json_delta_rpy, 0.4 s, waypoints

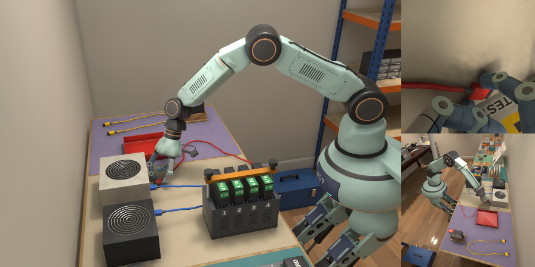R 616 -110 11, 32 27 -91, 69 59 42, 35, tips 0 29 103, 21 12 147, -20 12 147. Base. Camera 688 898 757, -18 -85 -49, -98 22 -2

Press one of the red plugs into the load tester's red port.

{"arm": {"position": {"x": 0.5, "y": 0.0, "z": -0.7}, "rotation": {"roll": -0.1, "pitch": 0.0, "yaw": 0.0}, "grip": 0.18, "thumb": {"thumb_x": 0.0, "thumb_y": 0.0, "thumb_z": -0.7}, "index": {"index_x": 1.5, "index_y": 1.2, "index_z": -0.3}, "middle": {"middle_x": 13.1, "middle_y": -8.2, "middle_z": -4.1}}, "base": {"forward": 0.1, "left": 0.0, "turn_left": 0.0}}
